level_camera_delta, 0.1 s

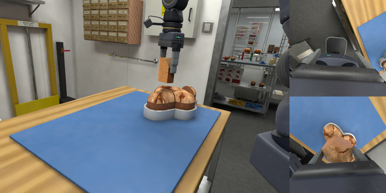R 90 97 653, -1 100 -1, -30 1 95, 88. L 166 -36 81, 0 100 0, -39 0 92, 110. Base. Camera 281, 2 31 95, 100 -7 0

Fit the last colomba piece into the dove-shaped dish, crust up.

R543494530501477500498 L500500500500500500500 B500500500
